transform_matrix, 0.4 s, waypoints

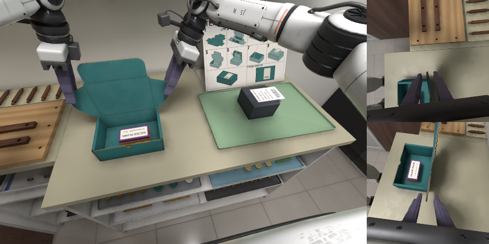R 597 -53 995, -3 42 -91, 100 1 -3, 34. L 590 240 1019, -5 24 -97, 99 10 -3, 34. Base. Head -12 50. Camera 146 -16 1347, 63 -13 -77, -21 -98 0
right matrix: 0.008 0.999 -0.033 0.597 0.906 0.007 0.423 -0.053 0.423 -0.034 -0.905 0.995; gripper: 0.034
left matrix: -0.089 0.995 -0.054 0.590 0.966 0.100 0.238 0.240 0.242 -0.031 -0.970 1.019; gripper: 0.034
base: 0.000 0.000 0.000
head: -0.207 0.873

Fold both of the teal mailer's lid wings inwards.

right matrix: 0.008 0.999 -0.035 0.596 0.906 0.007 0.422 -0.053 0.422 -0.035 -0.906 0.994; gripper: 0.000
left matrix: -0.087 0.995 -0.056 0.589 0.966 0.098 0.240 0.241 0.244 -0.033 -0.969 1.017; gripper: 0.000
head: -0.205 0.872
